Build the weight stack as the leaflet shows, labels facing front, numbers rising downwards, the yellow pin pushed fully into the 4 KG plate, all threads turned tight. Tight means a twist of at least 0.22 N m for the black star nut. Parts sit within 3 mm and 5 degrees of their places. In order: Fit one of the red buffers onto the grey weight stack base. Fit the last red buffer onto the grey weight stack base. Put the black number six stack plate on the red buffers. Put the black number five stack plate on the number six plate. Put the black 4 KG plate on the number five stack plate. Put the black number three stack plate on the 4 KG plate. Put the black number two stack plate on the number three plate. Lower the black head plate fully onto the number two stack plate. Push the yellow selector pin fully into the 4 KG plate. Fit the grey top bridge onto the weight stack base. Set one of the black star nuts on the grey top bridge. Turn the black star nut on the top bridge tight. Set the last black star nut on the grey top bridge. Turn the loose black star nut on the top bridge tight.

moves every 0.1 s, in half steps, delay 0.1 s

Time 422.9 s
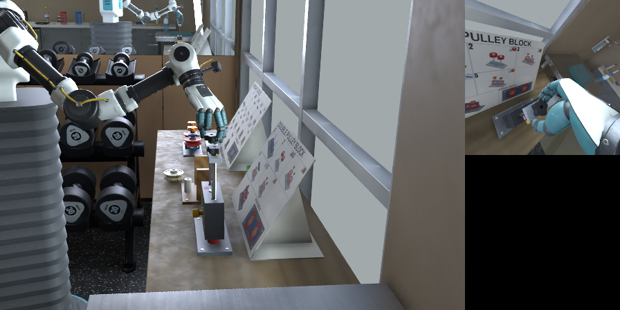C517 R488595604499600499573500432046t515516624i524577625m506577626r490540565l479539559e398583620

R498494502504382500500
R500494502504392500500
R500494502504398498500
R502494502504402498500
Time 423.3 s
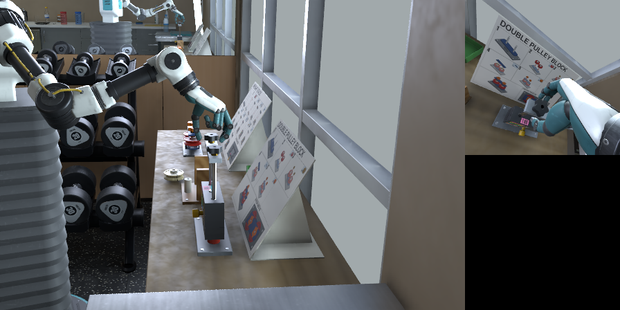C517 R488595604499600499600501504046t515516624i524577625m506577626r490540566l479539559e389574599

R502494500502406498500
R502496500502418500500t500510501i500490501m500489500
R500496502502438500500t500511501i500489501
R498496506502462500500t500502500i500499500m500498499
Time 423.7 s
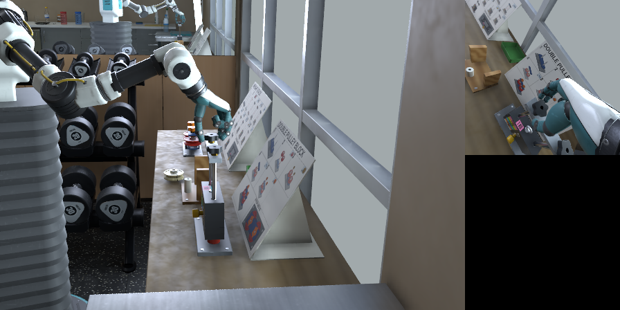C517 R489595604500600499579501562042t515518624i524575625m506575626r490540566l479539559e396567601

R496496504500482500500t501510497i499496498m500496498r500500498l500501499
Rt501514496i499495498m500495498r500500497l501500497
Rt502520494i499491498m500491497r500500497l501500497
R496494502t503527491i499487497m500490496r500500497l501500497
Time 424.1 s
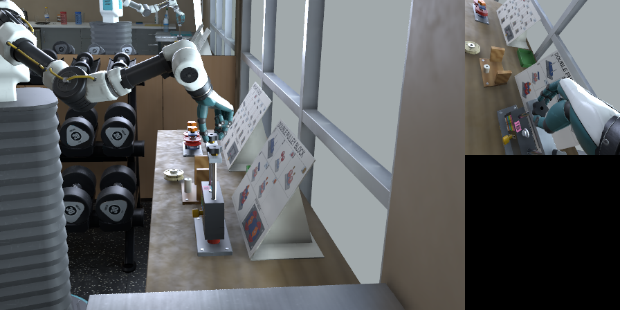C517 R489595605499600500567500575027t515526624i523570625m506567624r490540564l479539558e400565605

Rt502519494i499490497m500494497r500500497
R496494502500514500500t502520494i499489497m500492498r500500497l500500498
R496494502498544500500t502519494m500493498r500500497l500500498
R496494502498572500500t503521494m500492498l500501498
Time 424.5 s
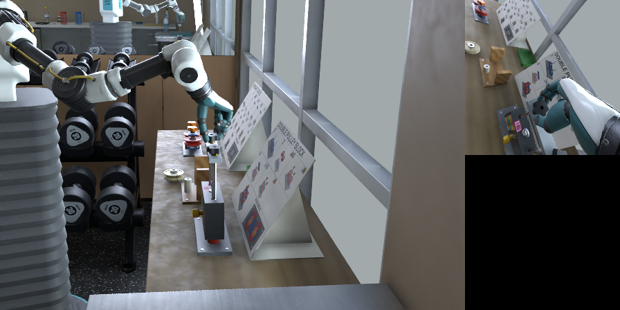C517 R489595604499600500568500573025t515527624i524569625m506565624r490540561l479539555e400565604

R494494502500588498500t502516496i498492499m500495499r500501497l500501498
R494494502500594498500t502514497m500496499l500501498
R496496502500598498500
R496496504500606500500i499490497m500494497r499501499l500501499
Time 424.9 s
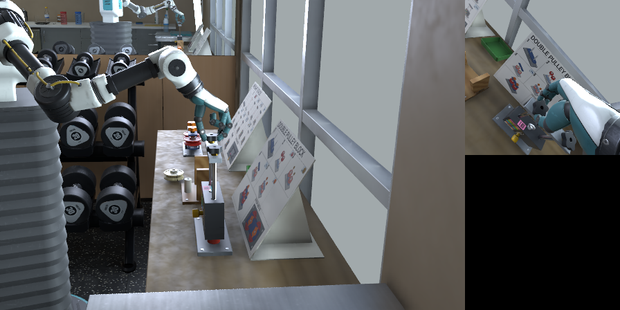C517 R489595604500600500596500529025t514528624i524570625m506566625r490541558l479540552e390570596

R496496504500612500500t503514496
R496496504500620502500
R496496504500622502500t503512496i498492498m500495498r500501499
R496496504498624502500
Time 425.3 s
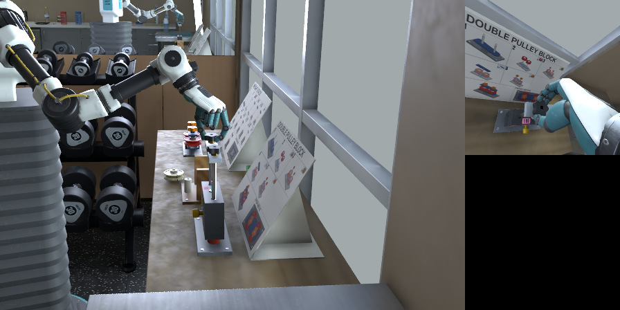C517 R489595604500600501591500459025t515527624i524569625m506566624r490542557l478541551e393581608

R496496504498620502500t503515496i498491498r500501499
R494496506498620502500t503518495i498490498m500494498
R494496506498610502500t503520494i498489497m500493498
R494496506498594502500t503521494i498487497m500492498
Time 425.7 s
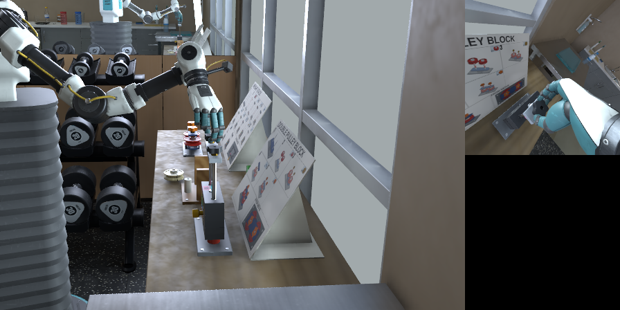C517 R489595605501600501533500406025t515527624i524569625m506565624r490543556l478541551e405579632

R494494504500566502500t501510498i499493499m500496499
R494494504500536502500t500499500i500499500m500500499
Rt500497500i500502500m500502500
Rt500496500i500504500m500504500
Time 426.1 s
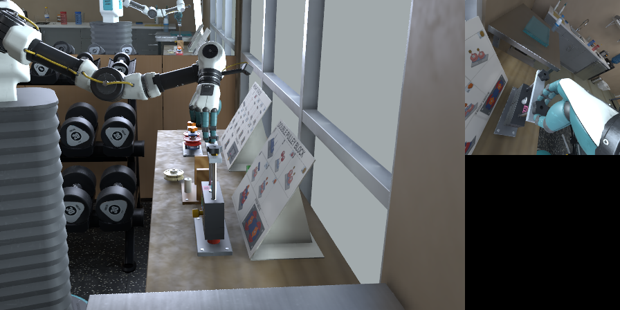C517 R489595605500600500487500401026t515527624i524570626m506566624r490543556l478541551e414567642

R496496504t500491500i500508500m500509500r500499502l500499502
Ri499508499m500509500r500497503l501497503
Ri500504500m500506501r500498506l500498505
Ri500499500m500503501r500499504
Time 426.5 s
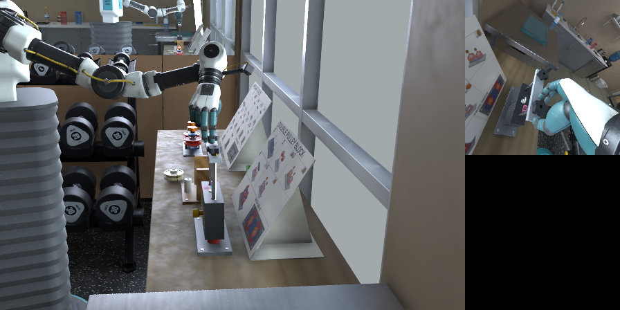C517 R488595605500600500485500401042t515519624i524578625m506574624r490541558l478540553e414567642

R496496500500496500500i500498500l500500502
R496496500500470500500r500500502l501500502
R494496500502440500500r500500502
R494496498502410500500r500500502l501500502
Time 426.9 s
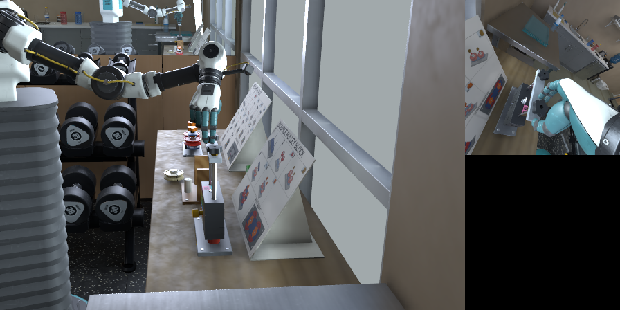C517 R489595605500600500492500400046t515517624i524577625m506577625r490540562l478539557e413569641

R496496498500392498500r500500502l500500502
R496496498500380498500r500500502
R498496500500372498500r500500502
R498494500500370500500
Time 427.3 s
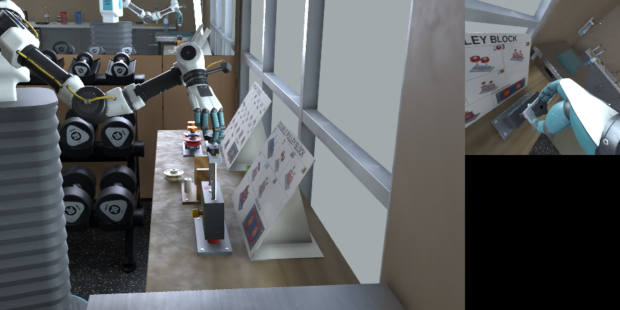C517 R488596605500600500555500416046t515517624i524577625m506577625r490540565l478539559e402582626

R500494502502374500500
R500494502502382500500
R500494504504390498500
R500494502504398498500
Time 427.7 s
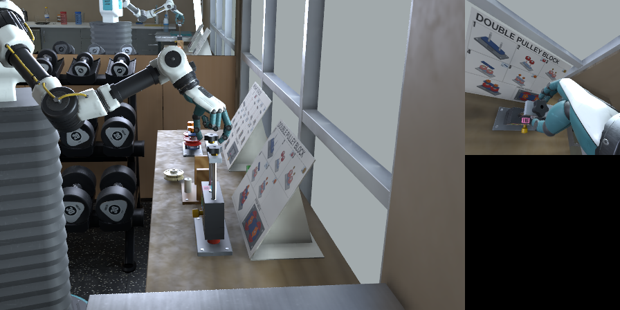C517 R488595604499600499599501484046t515517624i524577625m506577625r490540566l478539559e390577603

R500494500504402500500
R502496500502406500500
R502496502502416498500t500509500i500491500m500490500
R500496504502434498500t500505500i500498500m500497499
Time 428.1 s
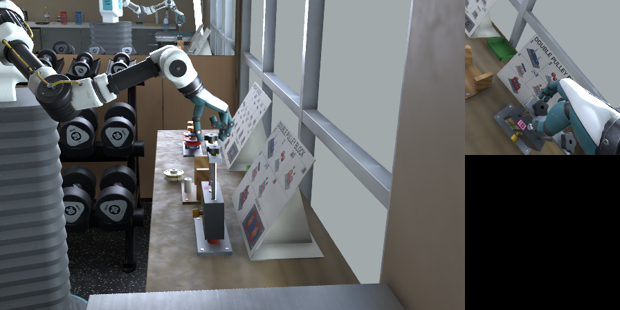C517 R489595604499600500588501548046t515517624i524577625m506577625r490540566l478539559e393569598

R498496504500458498500t500501500i500499500m500498500
R496496502500480500500t500503500i500496500m500495500
Rt500503500i500496500m500496500
Ri500496500m500495500
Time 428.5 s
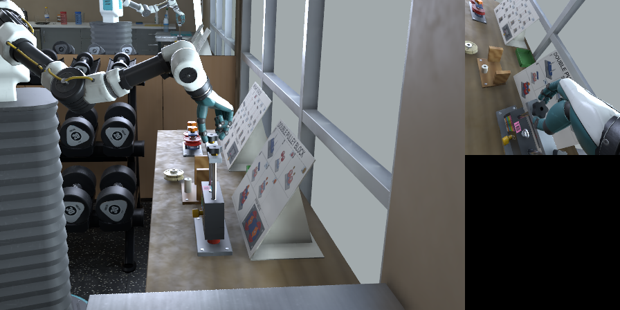C517 R489595605500600500568500574036t515521624i524573625m506572625r490540566l478539559e400565604

Rt500504500i500496500m500497500
hold
R496496502500512500500t500502500i500498500
R496496500500542500500t501514496i499494498m500494497r500500498l501501498
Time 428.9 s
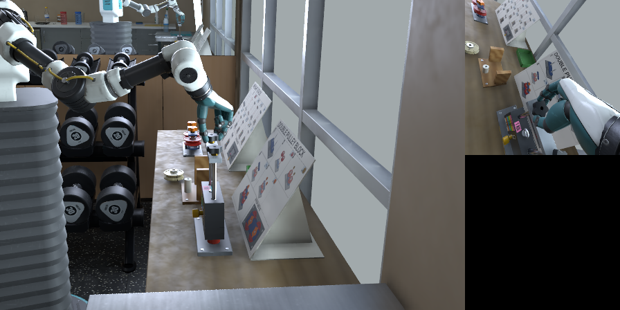C517 R489595605500600500568500574029t515524624i524569626m506567625r490540566l478539559e400565604

R494496500498570500500t502524493i498489497m499490496r500500497
R494496502500586500500t503522493r500500497l501500497
R494494502500590498500t503520494i498488497r500500497l500500498
R496496502500598500500t503518495r500500497l500500498
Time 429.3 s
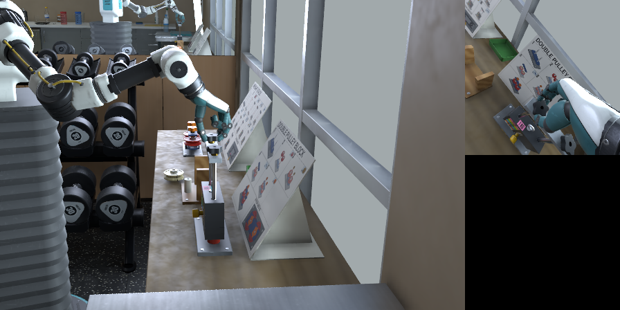C517 R489595604499600500593500537025t514527624i524569625m505565624r490540563l479539557e392569598

R496496504500606500500t503517496r500500497l500500498
R496496504500612500500t502516496i499488497m501493498r500500497l501501498
R496496504500618500500t502515496i499489497l501501498
R494496504500620500500t502513497i499491498m500494499r500501497l500501498
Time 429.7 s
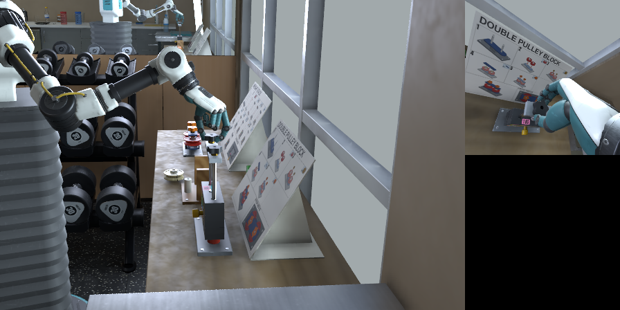C517 R489595604500600500595500469025t515527624i524569625m506565625r490540560l479540554e390578603

R494496504500622502500t502511497i498492498m500495498l500500498
R494496504498622502500t502510497i498493498m500495498l500501498
R496496506498618504500t501509498m500496499r500501499
R496496506500608502500m500497499l500501499
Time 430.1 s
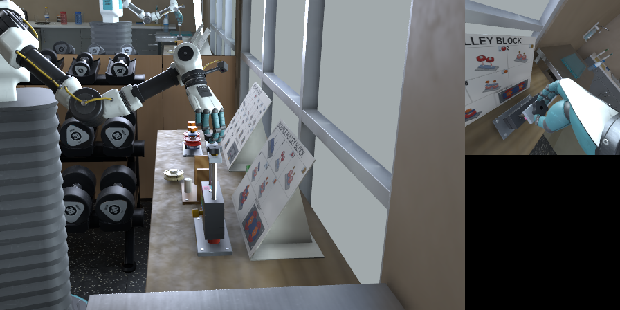C517 R489595604501600500544500410026t515526624i524569625m506565625r490541557l479541552e402582627

R494496506500594502500t502512497i498491498m500496498r499501499
R494496506500570502500t501507499i499495499m500497499
R494496506500538502500t500501500i500499500m500499500r500499500
R496496506500516502500t500498500i500502500m500502500
